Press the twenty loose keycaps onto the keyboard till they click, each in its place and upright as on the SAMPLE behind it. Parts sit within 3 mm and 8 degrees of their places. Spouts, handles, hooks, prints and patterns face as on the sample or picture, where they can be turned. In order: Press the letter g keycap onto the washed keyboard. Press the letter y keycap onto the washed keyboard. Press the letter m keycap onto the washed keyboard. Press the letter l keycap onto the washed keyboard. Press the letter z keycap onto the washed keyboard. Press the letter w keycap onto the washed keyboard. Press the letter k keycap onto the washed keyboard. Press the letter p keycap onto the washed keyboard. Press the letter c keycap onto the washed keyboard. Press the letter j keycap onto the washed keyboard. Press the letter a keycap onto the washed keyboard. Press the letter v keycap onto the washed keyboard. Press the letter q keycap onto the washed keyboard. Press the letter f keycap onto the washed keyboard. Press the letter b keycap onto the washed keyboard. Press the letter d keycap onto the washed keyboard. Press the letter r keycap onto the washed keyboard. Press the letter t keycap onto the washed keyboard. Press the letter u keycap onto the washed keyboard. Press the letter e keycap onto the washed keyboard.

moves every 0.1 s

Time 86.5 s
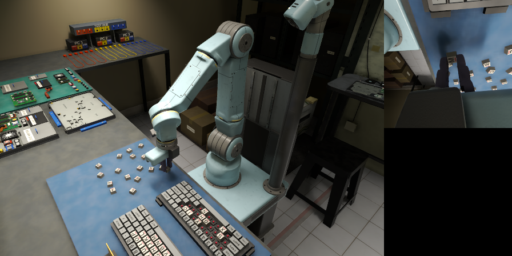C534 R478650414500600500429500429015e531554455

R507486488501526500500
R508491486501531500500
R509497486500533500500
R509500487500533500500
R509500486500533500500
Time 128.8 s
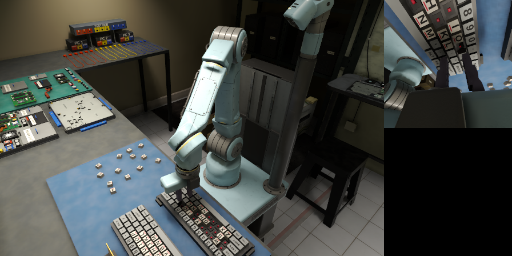C534 R494650384500600500411500454024e525554443

R476500545500524500500
R475500548500525500500
R475500549501525500500
R475501548501525500500
R474503548500525500500
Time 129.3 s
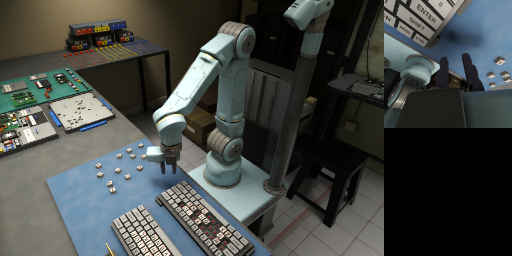C534 R481651410500600499400500500024e532554453

R474507547500525500500
R475509546501524500500
R479510539501520500500
R484510530501516500500
R489508520501511501500
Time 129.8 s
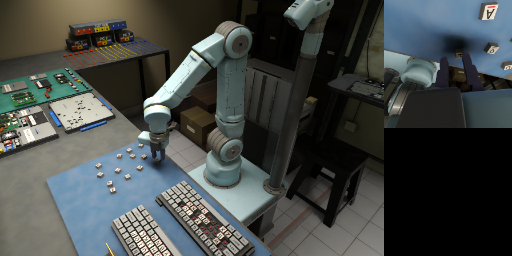C534 R470655430500600499406501535024e530554454

R493505512501506501500
R497502505500503500500
hold
hold
hold
R500505500
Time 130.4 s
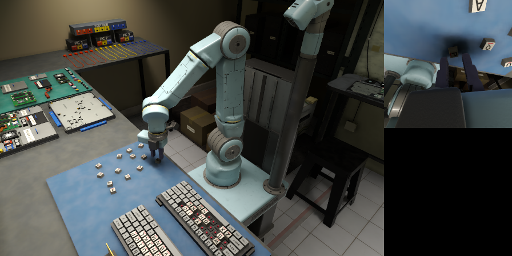C534 R468656433500600500409500541024e528554453

R500509500
R500509500500501500500
R500507500
hold
R500501500500500500488
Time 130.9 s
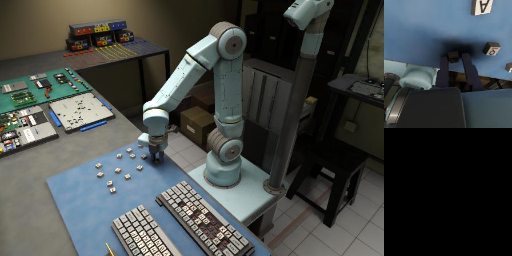C534 R468660433500600500409500542024e525554452

R500500500
hold
hold
hold
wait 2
R500497500
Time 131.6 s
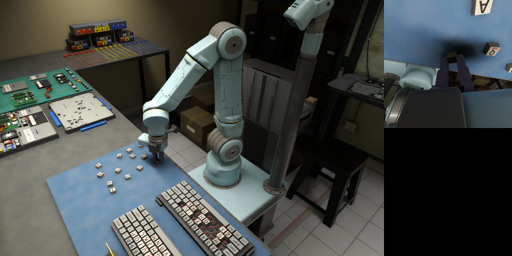C534 R468660433500600500409500541015e525554452

R501492499
R502484496500497500500
R504478491500494500500
R508478482500489500500
R512481473500485500500
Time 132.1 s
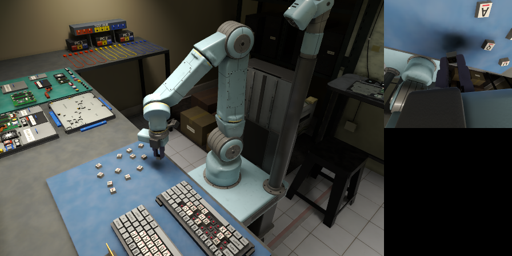C534 R470652429500600500406500533015e532554454

R515487464500480500500
R518492458500476500500
R519497455500474500500
R520499456500474500500
R519500456500474499500
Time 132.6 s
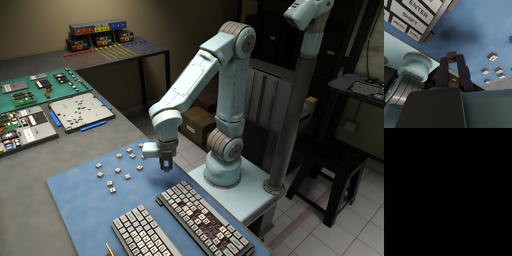C534 R480647406499600500401500490015e532554453

R519500456499475499500
R519502456499475500500
R519504459499476500500
R515507465500480500500
R512508472500484500500
